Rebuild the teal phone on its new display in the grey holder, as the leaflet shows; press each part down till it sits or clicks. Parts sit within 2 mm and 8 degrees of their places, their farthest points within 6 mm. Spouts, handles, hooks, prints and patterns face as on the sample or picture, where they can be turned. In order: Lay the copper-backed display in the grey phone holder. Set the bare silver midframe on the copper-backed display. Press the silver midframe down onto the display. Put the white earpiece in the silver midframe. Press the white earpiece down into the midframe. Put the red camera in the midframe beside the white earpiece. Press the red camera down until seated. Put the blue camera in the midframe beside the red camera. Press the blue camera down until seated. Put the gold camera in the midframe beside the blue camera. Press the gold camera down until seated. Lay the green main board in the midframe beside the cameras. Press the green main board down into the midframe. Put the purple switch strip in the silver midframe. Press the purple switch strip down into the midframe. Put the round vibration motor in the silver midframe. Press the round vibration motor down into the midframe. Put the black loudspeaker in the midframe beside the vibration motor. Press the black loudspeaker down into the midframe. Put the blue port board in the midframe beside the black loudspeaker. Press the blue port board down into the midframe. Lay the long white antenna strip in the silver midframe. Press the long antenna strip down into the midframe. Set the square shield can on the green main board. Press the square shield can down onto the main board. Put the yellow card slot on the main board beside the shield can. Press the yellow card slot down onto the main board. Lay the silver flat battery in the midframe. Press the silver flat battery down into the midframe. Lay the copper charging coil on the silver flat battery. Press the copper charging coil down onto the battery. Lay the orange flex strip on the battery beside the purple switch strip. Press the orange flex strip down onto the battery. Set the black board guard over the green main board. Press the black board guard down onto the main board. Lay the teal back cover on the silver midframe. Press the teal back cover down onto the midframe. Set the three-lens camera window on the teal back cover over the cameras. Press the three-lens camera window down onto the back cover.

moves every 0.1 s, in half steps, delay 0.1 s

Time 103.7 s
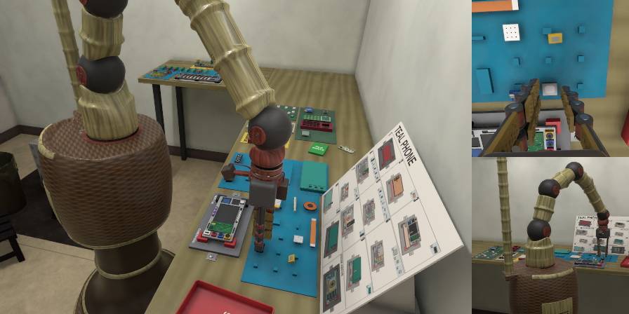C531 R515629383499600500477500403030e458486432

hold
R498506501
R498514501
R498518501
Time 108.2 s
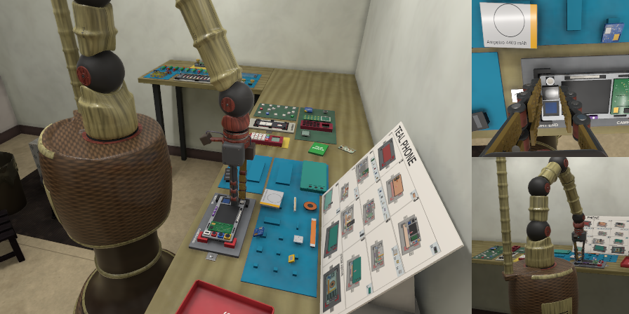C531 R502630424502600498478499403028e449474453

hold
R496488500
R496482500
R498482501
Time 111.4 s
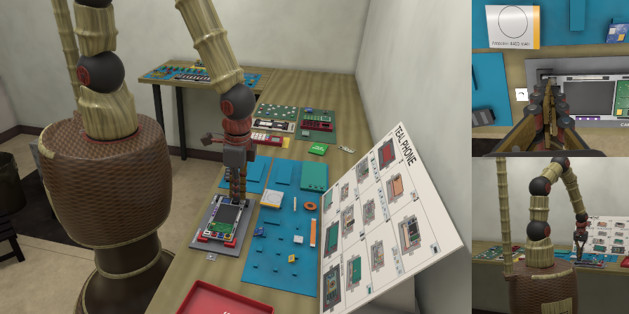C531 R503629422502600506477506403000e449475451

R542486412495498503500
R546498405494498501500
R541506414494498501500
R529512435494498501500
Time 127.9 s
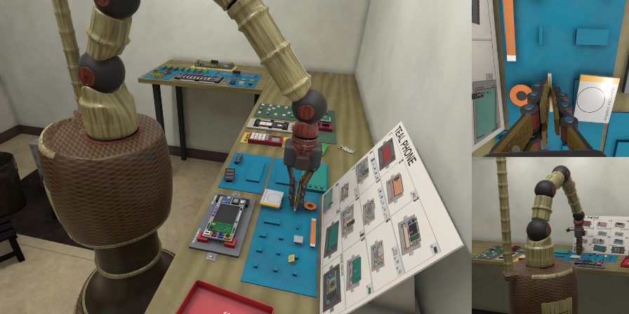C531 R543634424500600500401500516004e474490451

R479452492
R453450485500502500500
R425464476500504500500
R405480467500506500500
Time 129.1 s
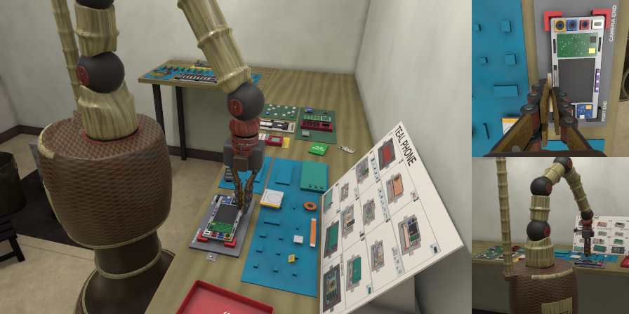C531 R505628411501600500403501523004e450476447

R496500500
hold
R496496502500502500500
hold
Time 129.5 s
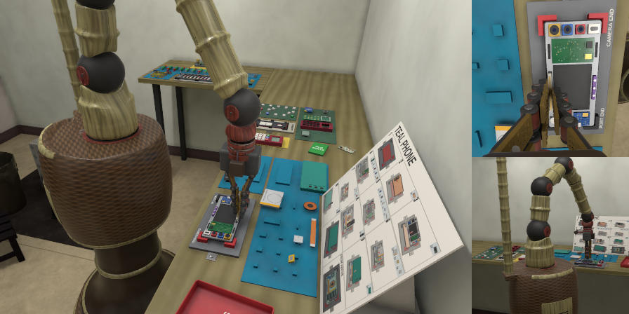C531 R503630410500600500403500523004e450477446

hold
R500502500
R500508500502498499500
R498510501
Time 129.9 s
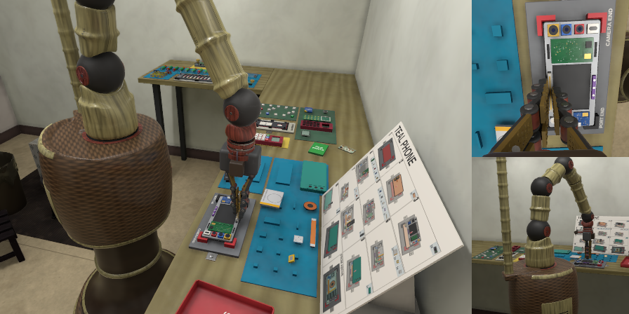C531 R503630410500600500403500523004e451477446

R497506499
hold
R498500501500500500500
hold
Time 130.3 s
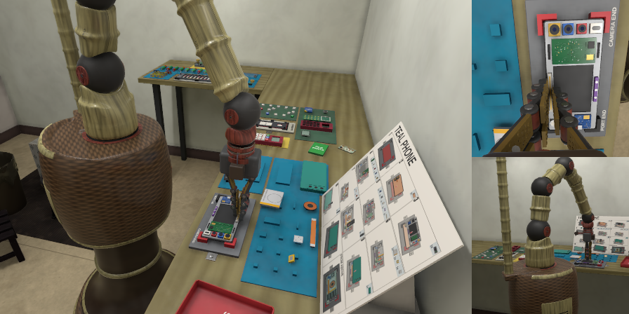C531 R503631410500600501403500523004e451478445

hold
R498498501500500500510
R498498501500500500507
hold
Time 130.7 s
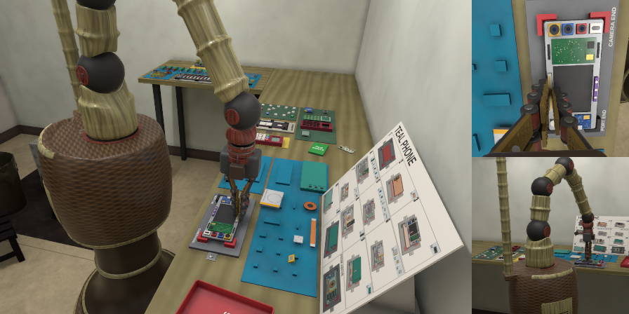C531 R503631410500600500403500523004e452478445

hold
hold
R496496502
R498488501
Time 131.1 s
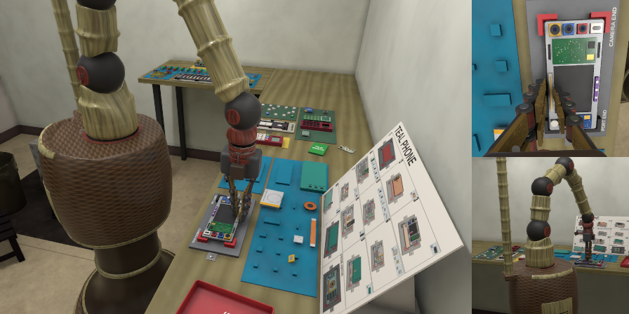C531 R504631410499600500403499523012e452478445

R498482501
R497482499
hold
hold
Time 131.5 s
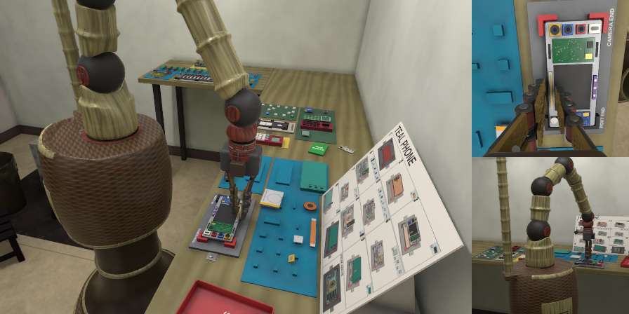C531 R504629410500600500403500523013e451477446

R498498501
hold
R501496502500500500487
R504496500
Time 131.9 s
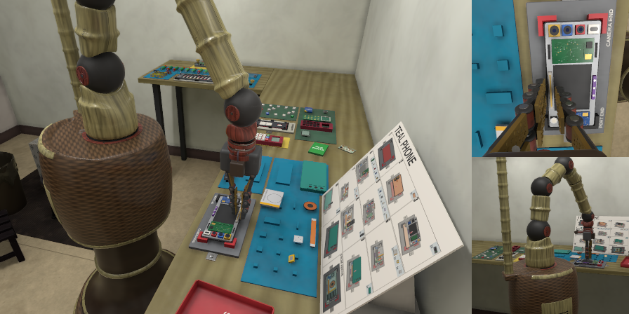C531 R504629410500600500403499523013e451477446

R506498499
R504500498499500498500
R502502499
R500504500
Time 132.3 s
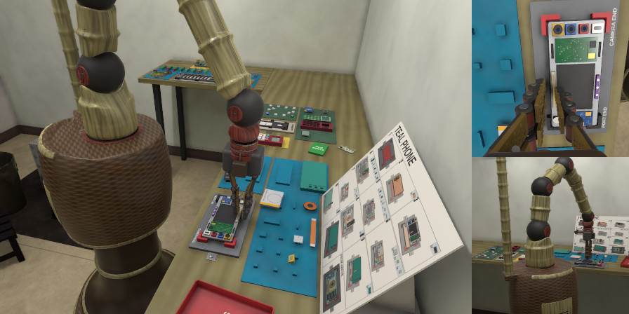C531 R505630409500600500403499523012e451478445

R496514502
R493526503
R489534505
R487542506
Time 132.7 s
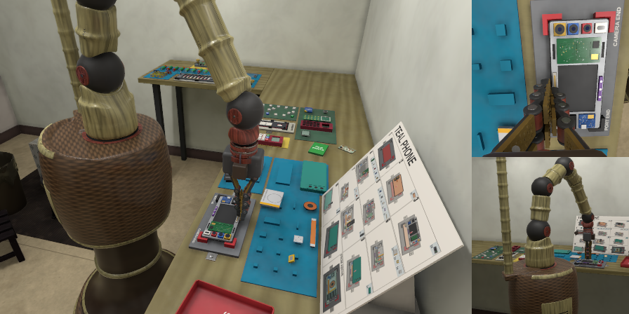C531 R505631409500600500403500523000e452478445

R487542506
R489538505
R491524504
R496504502
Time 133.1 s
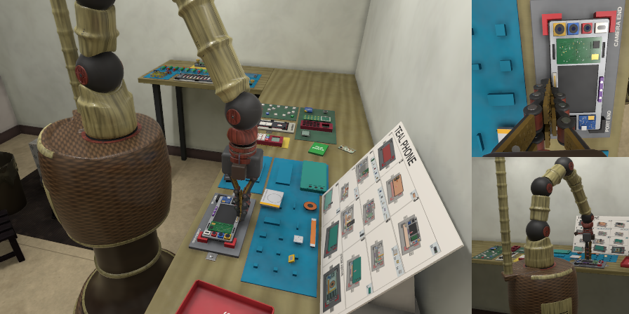C531 R505632409501600499403501523000e453479445

R498496501
hold
R496498502
hold
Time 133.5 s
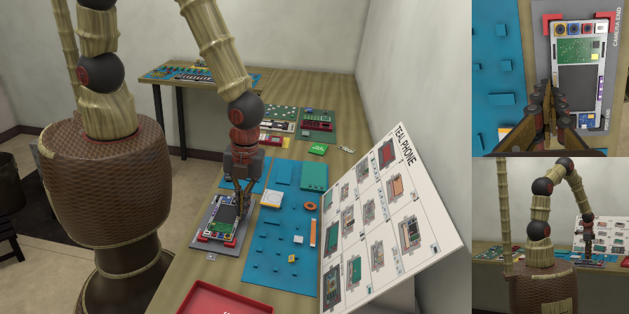C531 R505631409500600500403500523000e452478445

hold
R513480494500500500528
R533466485
R563466468
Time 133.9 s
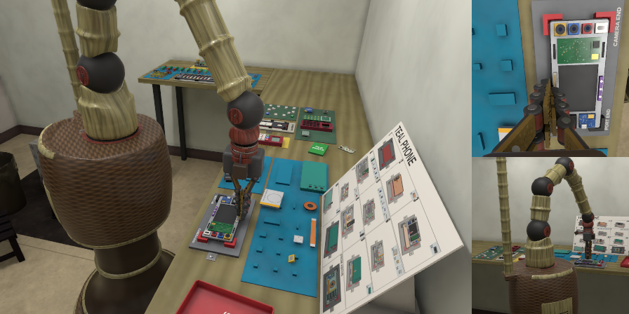C531 R506630409500600500403500523000e452478445

R580484458
R594494451
R594498451
R586498457
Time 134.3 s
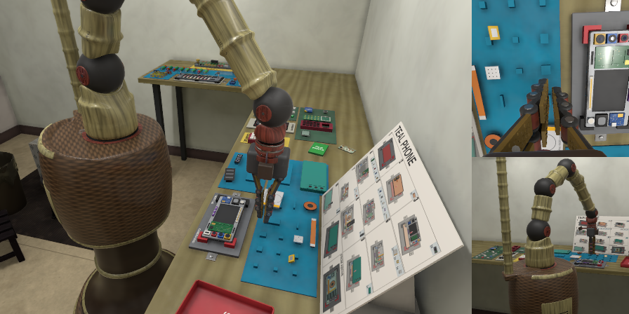C531 R521626401499600500403499523008e460482441

R573502463
R557510471
R541516479
R519512489
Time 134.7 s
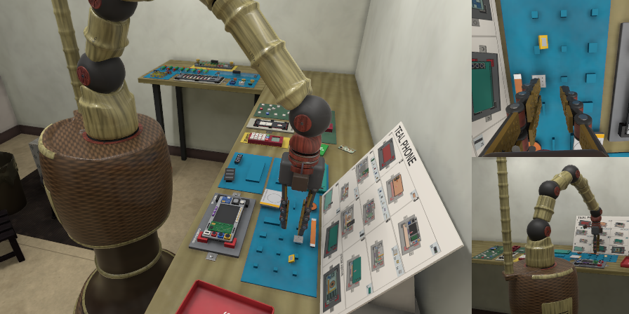C531 R537628393499600500403499523028e469491436

R506502495
hold
R496496502
hold
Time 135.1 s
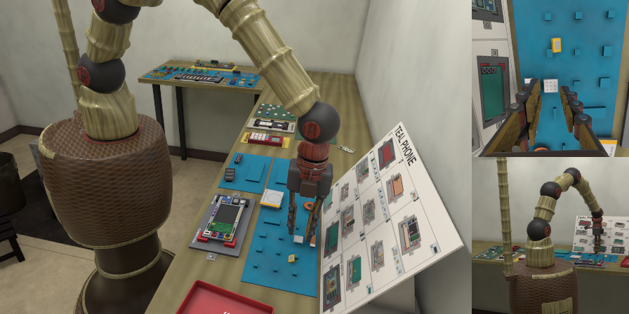C531 R540630392500600500403500523028e471493435

hold
R498506501
R497512499
R496516500
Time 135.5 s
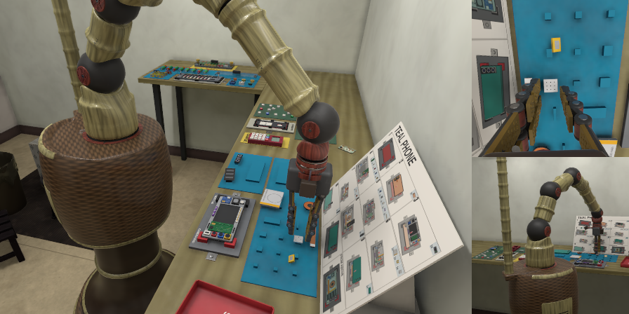C531 R540630392500600500403500523028e471494435

R497512499
R496508502
hold
hold
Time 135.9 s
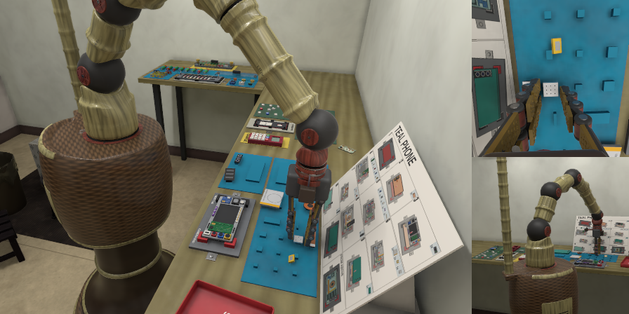C531 R540634392500600500403500523028e472496434

hold
R498496501500502500489
hold
hold
hold
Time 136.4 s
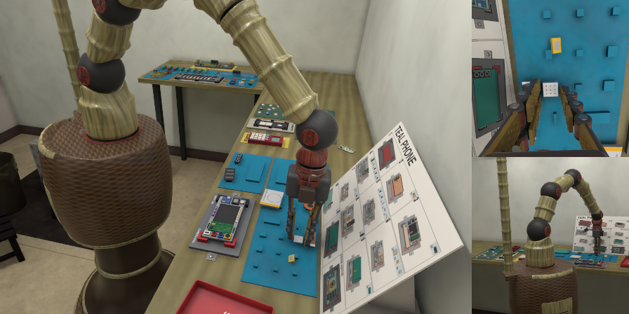C531 R540634392500600500403500524028e472496434

hold
hold
hold
hold
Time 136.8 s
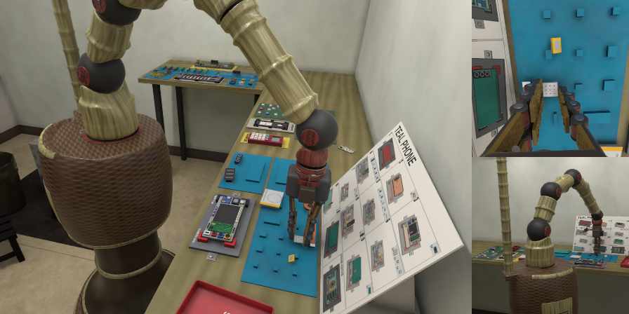C531 R540634392500600500403500524022e472496434

R496492500
R494476501
R487458501
R461450507
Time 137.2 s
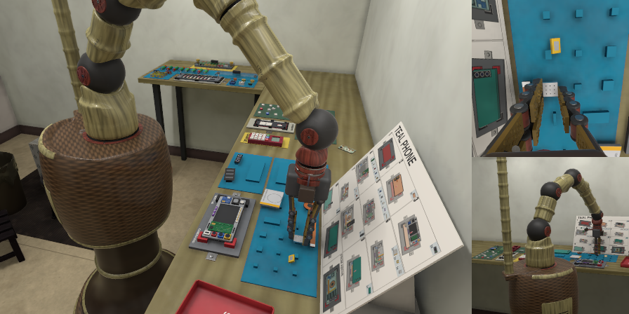C531 R540633392500600500403500524021e472495435

R428460512
R401476515
R392488515
R390496514
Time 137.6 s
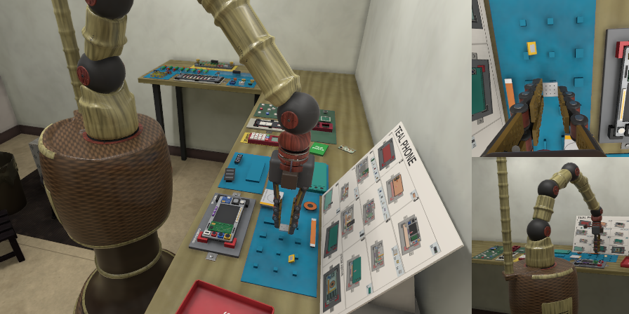C531 R528625394500600500403500524021e462485438

R390498516
R397500515
R409502514
R430512511
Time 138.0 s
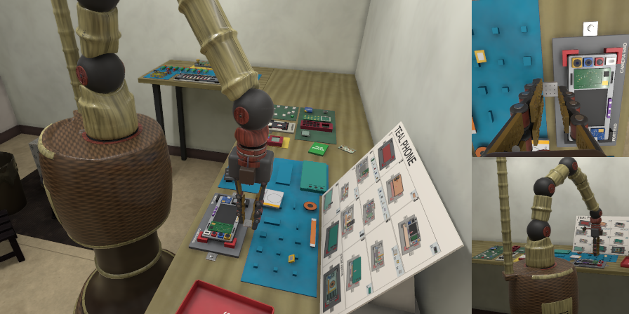C531 R509625396501600500403501524021e451478440

R450518506
R471514505
hold
hold
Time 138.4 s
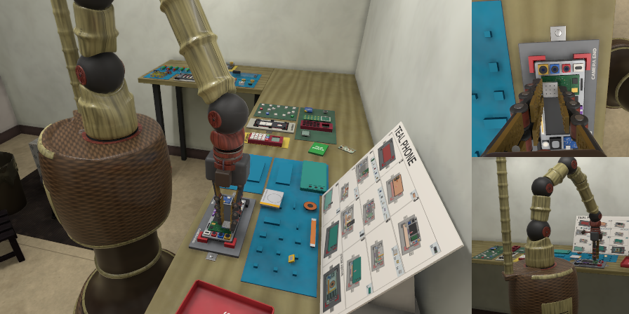C531 R496628398500600500403500524021e446477440

hold
hold
R497502499497498499500
R497508499495498498500
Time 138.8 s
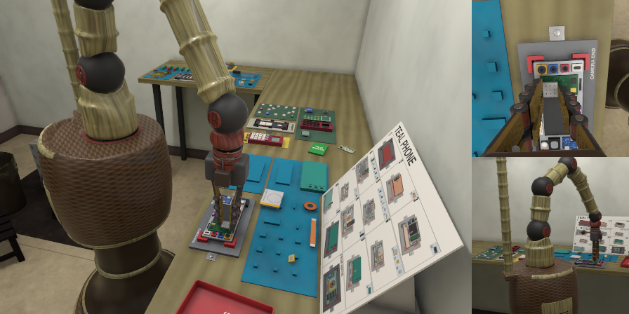C531 R496628398500600500403500524021e446477441

R498510501
R498506501
hold
hold
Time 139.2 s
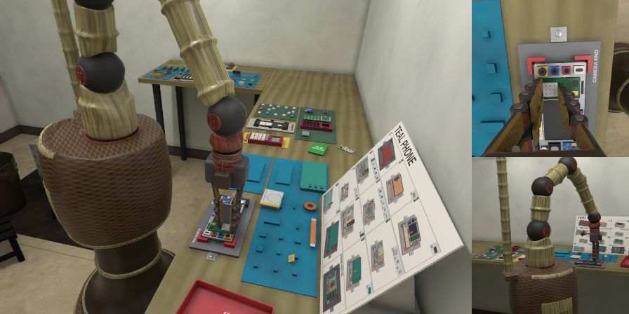C531 R496630398500600498403501523021e447477441

R496496502
R495494503
R496496502
R496498502
R498500501
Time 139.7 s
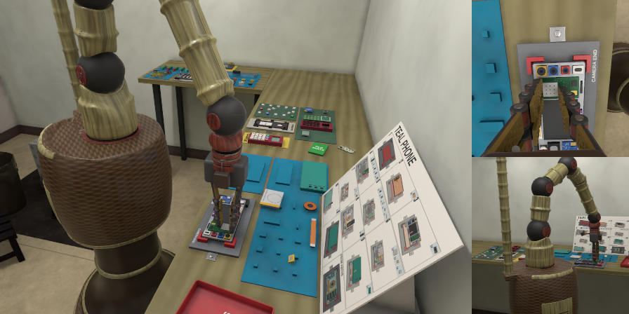C531 R495630398500600498403501523021e447477441

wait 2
R498496501
R498494501
R498496501
R498498501
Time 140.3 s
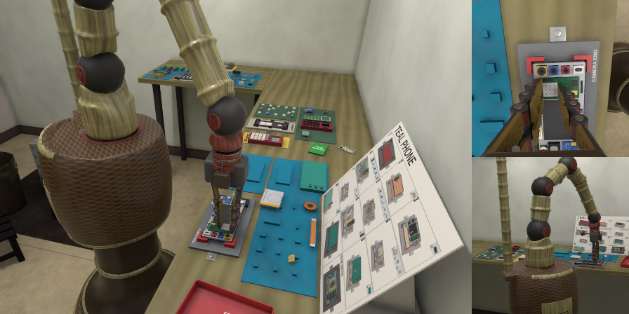C531 R496630398500600498403501523021e447477441

R498500501
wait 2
R498498501500500500510
R498496501500500500507
hold
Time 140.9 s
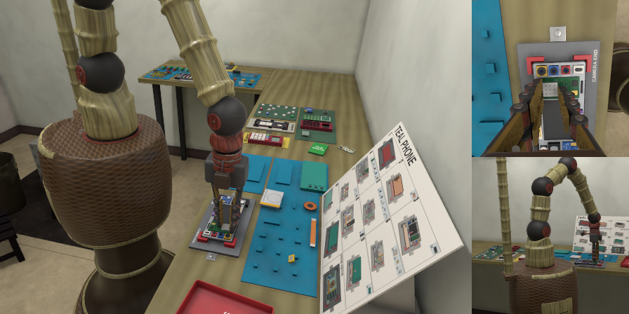C531 R496630398500600498403500523021e447478441

hold
hold
hold
R496488502
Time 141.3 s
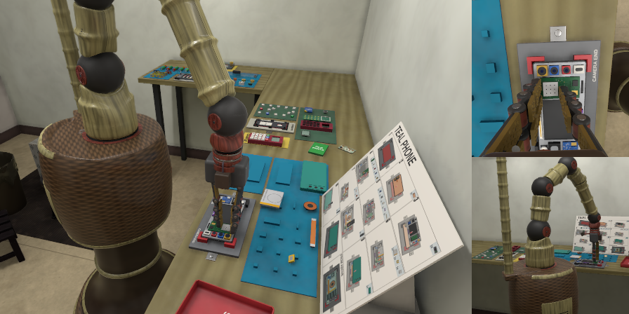C531 R496630398500600498403500523028e447477441

R498482501
R498482501
hold
hold
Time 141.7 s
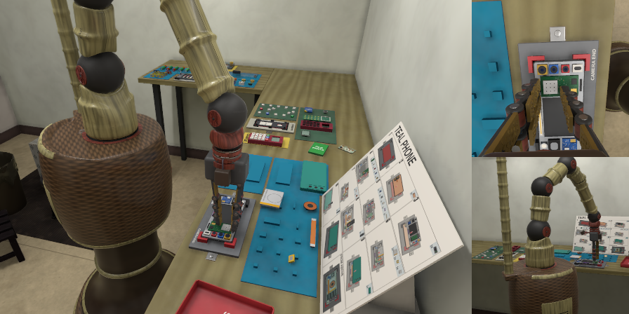C531 R496628398500600498403500523028e446476442

hold
R498496496501500497472
R500496496500500496500
R501496493499500494500
R502498495499500494500
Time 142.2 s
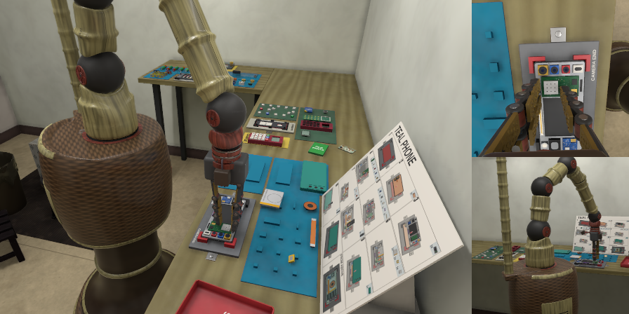C531 R496628398501600498403502523028e446476441

R500498496499500494500
R500500496500500496500
R498502496500502496500
R497504499
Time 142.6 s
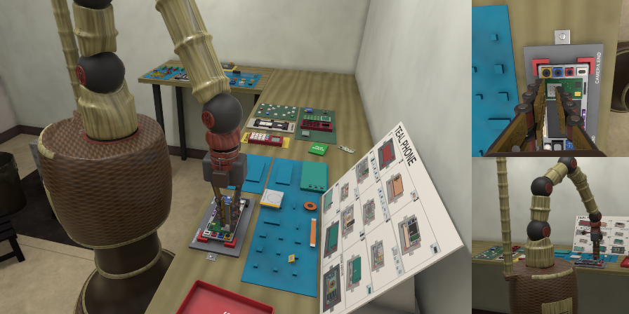C531 R497628397505600498403505523010e445476441

R498506501501500497500
R499508503
R495520504
R492530506
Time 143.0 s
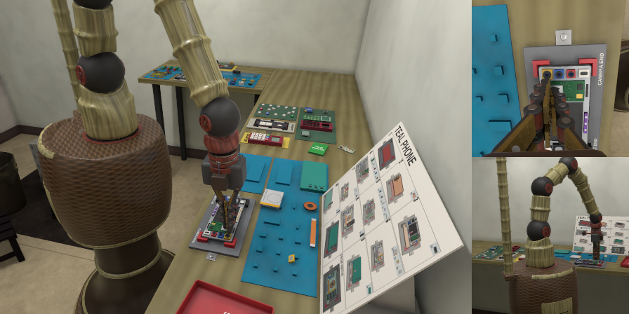C531 R497630396507600498403507523000e445477440

R488540508500500500500
R488546508
R488542508
R490534507
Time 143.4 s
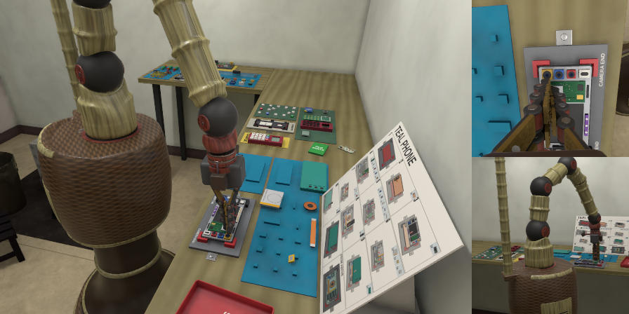C531 R497630396508600496403509523000e446477440

R493518503
R496502502
R496498502
hold
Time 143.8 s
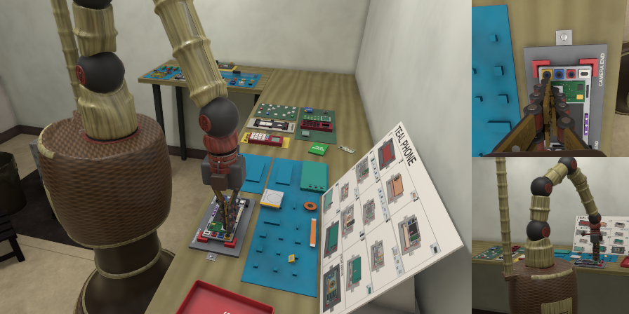C531 R497630396507600497403508523000e445477440

R496498502
hold
hold
R515482491501494502525
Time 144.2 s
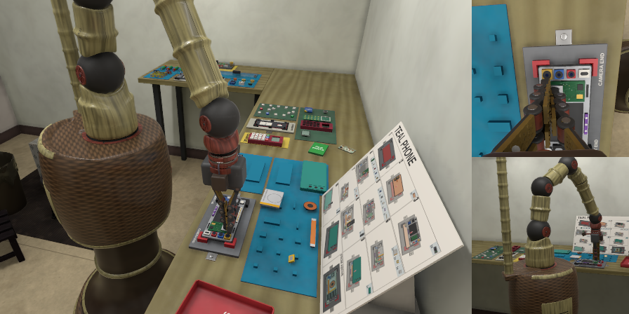C531 R497630396507600498403507523000e445477440

R538470478501488502500
R568470461500482504500
R584486454500480504500
R597494448500478504500
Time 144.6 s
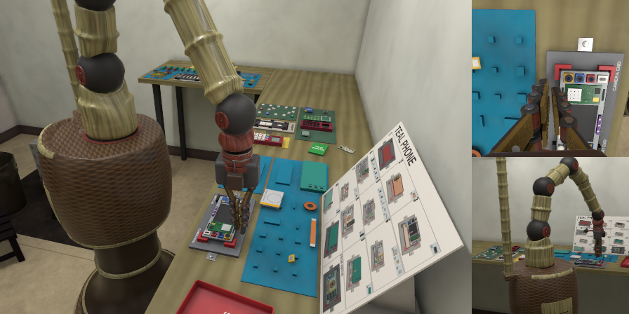C531 R506626391504600499401505515007e448478439

R599498447500478504500
R590498451500478504500
R577502457499482503500
R559508466500486500500
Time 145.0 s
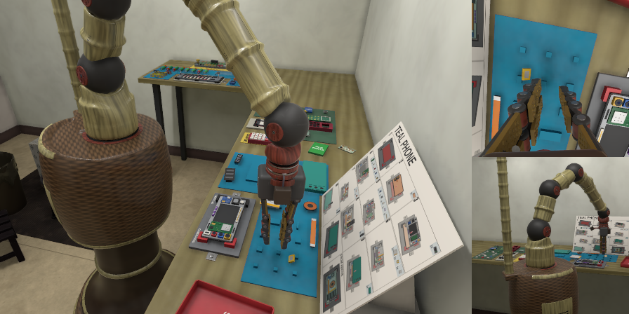C531 R525627381500600500400500500025e461488432

R544516475500488500500
R523512487
hold
hold
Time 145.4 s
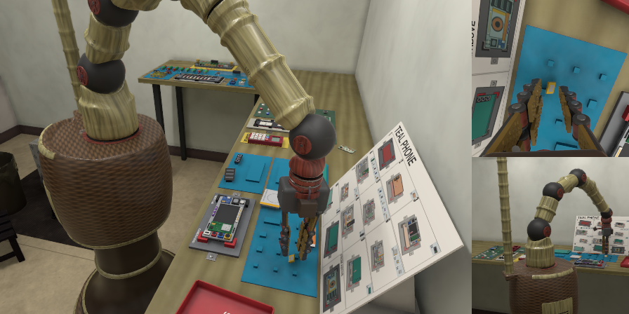C531 R534630376499600500400499493025e468495427

hold
hold
R509498487499500494500
R519500475499500489500
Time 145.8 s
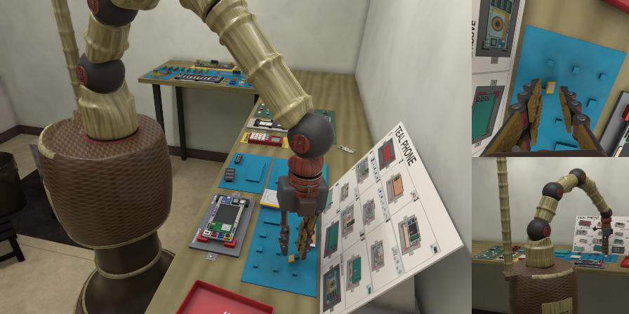C531 R534629376500600500400500493025e468495428

R521506470499500489500
R516514477500500491500
R507520488
R501520497
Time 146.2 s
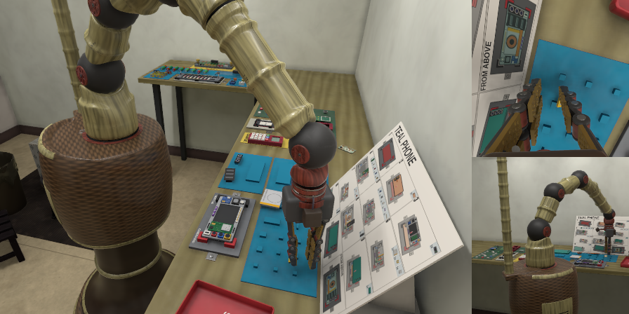C531 R538632371506600500400506493025e468498425

R498510505
R497502512
R496496515
R497494512
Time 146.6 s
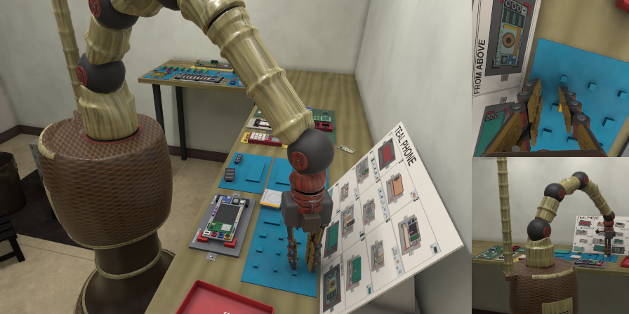C531 R538635372507600500400507493025e469500424

R498484505500496500500
R498476501500488500500
R497472499501470502500
R495478503499454503500
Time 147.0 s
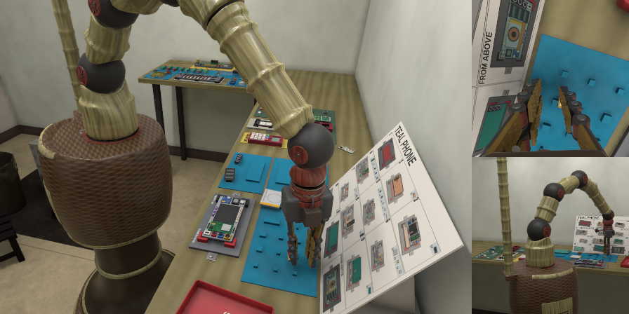C531 R538632373507600500401507488025e468498425

R495482504499442503500
R493484508499436503500
R491488509499434503500
R488496512497434504500
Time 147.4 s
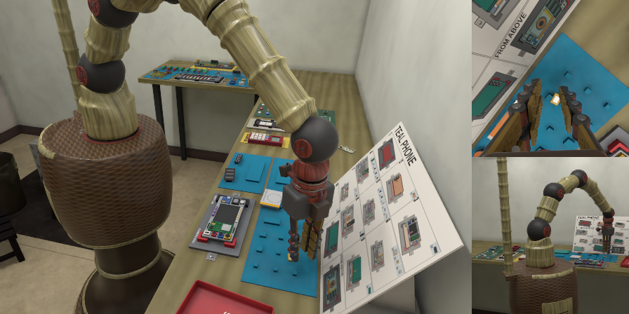C531 R537629374504600502414504449025e468497426

R486500513497434504500
R486502513497434504500
R486502513496434502500
R486502513496436502500
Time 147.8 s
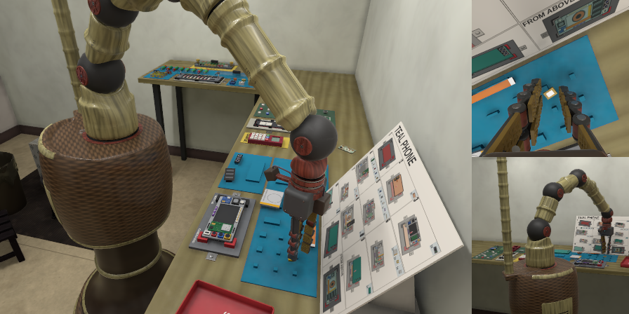C531 R535630376501600501445501416025e468496427

R488500512496444502500
R491500509498456501500
R494500505498474501500
hold
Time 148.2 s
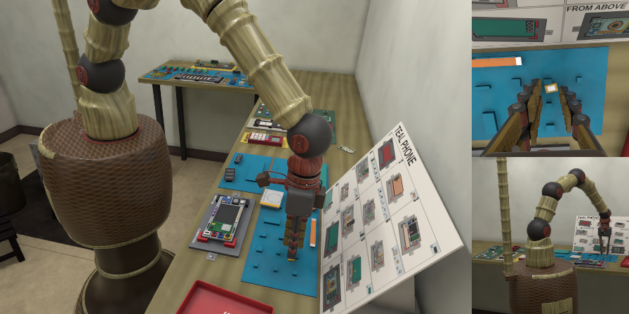C531 R533631378500600500479500402025e468495428

hold
R497498499500492500500
R499502498502482499500
R499506498502478499500
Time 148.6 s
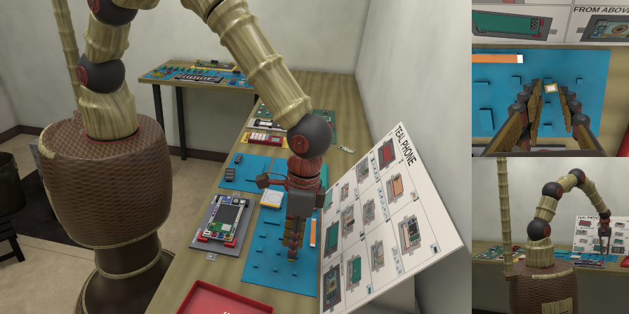C531 R533631378500600499484499401025e468495429

R499506498500480500500
R498508501500486500500
R496510502
R496512502
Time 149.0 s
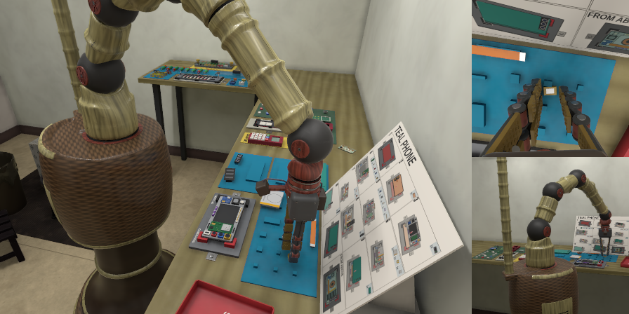C531 R534633378500600500496500400025e469497428

R497510499
R498504501
hold
hold
